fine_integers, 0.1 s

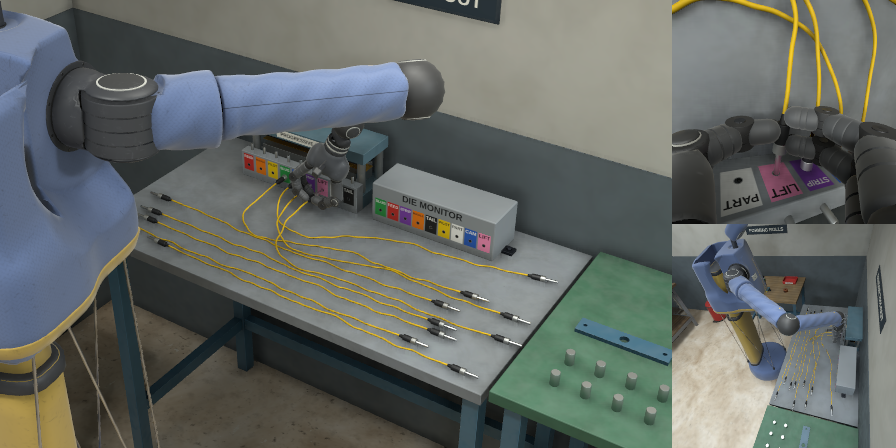R 797 -239 37, -1 40 -92, 8 91 40, 3, tips 0 -15 158, 15 9 160, -15 12 160. Base. Camera -1208 -1220 1414, 76 35 -55, 41 -91 0
79663,-23897,3682,-1173,-30487,-6409,322,0,-1507,15828,1517,947,15984,-1517,1183,16025,0,0,0

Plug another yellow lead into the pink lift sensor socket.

80887,-24110,3669,-1188,-30500,-6398,0,0,304,14607,1517,-575,15075,-1517,-477,15083,0,5,2
